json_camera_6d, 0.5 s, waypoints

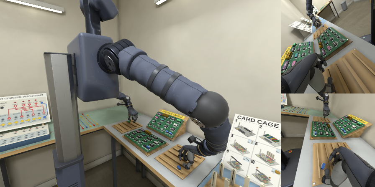R 213 366 654, -41 90 11, -13 -18 98, 17, tips 17 25 107, 17 69 108, 6 44 75, -10 40 66, -21 39 60. L -78 263 1147, 1 98 18, -63 -13 77, 24, tips 17 -19 107, 17 -74 107, 7 -43 74, -10 -40 66, -21 -39 60. Base. Camera 506, 0 -98 -18
{"right": {"position": [0.213, 0.366, 0.654], "rotation": [-0.900, -0.390, -0.193, -0.132, -0.177, 0.975], "gripper": 0.017, "thumb": [0.017, 0.025, 0.107], "index": [0.017, 0.069, 0.108], "middle": [0.006, 0.044, 0.075], "ring": [-0.010, 0.040, 0.066], "little": [-0.021, 0.039, 0.060]}, "left": {"position": [-0.078, 0.263, 1.147], "rotation": [-0.778, 0.117, -0.617, -0.628, -0.134, 0.766], "gripper": 0.024, "thumb": [0.017, -0.019, 0.107], "index": [0.017, -0.074, 0.107], "middle": [0.007, -0.043, 0.074], "ring": [-0.010, -0.040, 0.066], "little": [-0.021, -0.039, 0.060]}, "base": [0.000, 0.000, 0.000]}

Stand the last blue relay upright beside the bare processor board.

{"right": {"position": [0.213, 0.367, 0.655], "rotation": [-0.900, -0.391, -0.193, -0.133, -0.177, 0.975], "gripper": 0.017, "thumb": [0.017, 0.025, 0.106], "index": [0.017, 0.068, 0.107], "middle": [0.006, 0.044, 0.074], "ring": [-0.010, 0.040, 0.066], "little": [-0.021, 0.039, 0.059]}, "left": {"position": [-0.114, 0.247, 1.233], "rotation": [-0.779, 0.117, -0.616, -0.627, -0.138, 0.767], "gripper": 0.024, "thumb": [0.017, -0.019, 0.107], "index": [0.017, -0.074, 0.107], "middle": [0.007, -0.043, 0.074], "ring": [-0.010, -0.040, 0.066], "little": [-0.021, -0.039, 0.060]}, "base": [0.000, 0.000, 0.000]}
